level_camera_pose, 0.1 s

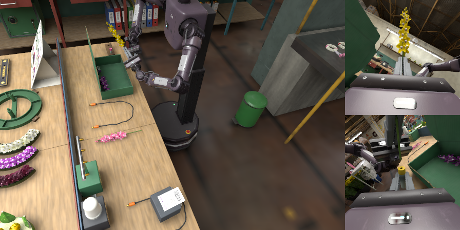R -176 1037 1341, 12 21 -97, -89 45 -1, 14. L -228 929 1327, -56 -52 65, 82 -44 35, 2. Base. Camera 1187, 7 76 64, 100 -9 0
R456759585512521403411545499014 L443732582444448565582456535002 B500500500

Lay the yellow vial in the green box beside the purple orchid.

R456759585512521403411545499000 L444735582444448565582456535000
